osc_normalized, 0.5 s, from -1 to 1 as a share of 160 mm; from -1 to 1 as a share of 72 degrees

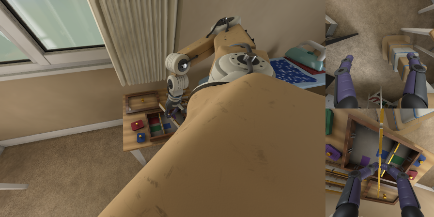R 193 -375 127, 2 6 -100, 39 92 7, 0, tips 0 -8 145, 0 7 146. L 330 290 320, 0 0 -100, 0 -100 0, 126, tips 0 75 146, 0 -74 147. Base. Head -58 54. Camera 56 -63 655, 31 -50 -81, -85 -53 0

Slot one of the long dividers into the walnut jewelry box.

[-0.052, 0.168, -0.002, -0.003, 0.005, 0.630, 1.00, 0.000, 0.000, 0.000, 0.000, 0.000, 0.000, 0.001, 0.003, -0.001, 0.000, 0.000, 0.000, -1.00, 0.000, 0.000, 0.000, 0.000, 0.000, 0.000, 0.000, 0.000, 0.000, 0.000, 0.000]
